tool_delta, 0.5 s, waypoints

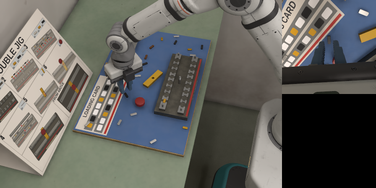R -81 939 794, 0 100 0, 87 0 50, 18. Camera 991, -2 77 63, 100 3 0

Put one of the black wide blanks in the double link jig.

R500500525500500504500
